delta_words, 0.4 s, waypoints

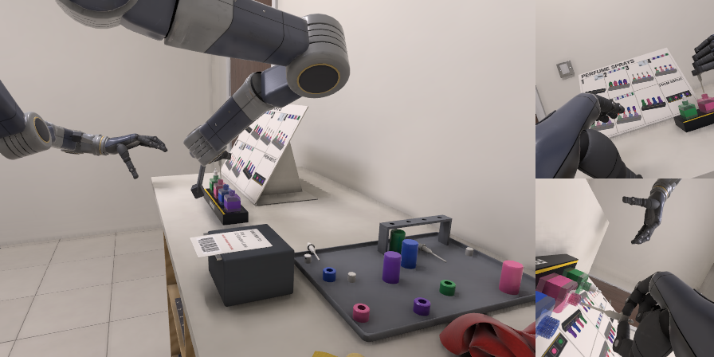R -120 172 964, 50 26 83, -85 -6 53, 0, tips 17 34 106, 19 55 108, 7 44 67, -10 41 60, -21 40 54. L -363 221 1110, 73 66 -15, -67 66 -33, 96, tips 15 12 123, 21 -106 124, 4 -106 125, -13 -107 122, -28 -104 102. Base. Camera 1149, 0 24 97, 100 -1 0

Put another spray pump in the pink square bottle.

R right 1 down 10 near 1 tipaway 0 close 1t500502500i500497499m500500500r500500499l500500500 L right 0 B500500500
